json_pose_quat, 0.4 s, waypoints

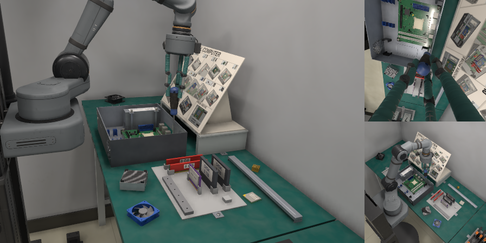R 480 71 210, -9 -6 -99, 58 81 -10, 34. Base. Camera 102 -894 491, 37 86 -35, 93 -37 5
{"arm": {"position": [0.480, 0.071, 0.210], "rotation": [0.033, -0.308, -0.950, 0.042], "gripper": 0.034}, "base": [0.000, 0.000, 0.000]}

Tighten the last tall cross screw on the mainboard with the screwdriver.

{"arm": {"position": [0.479, 0.067, 0.207], "rotation": [0.057, -0.698, -0.713, 0.021], "gripper": 0.000}}
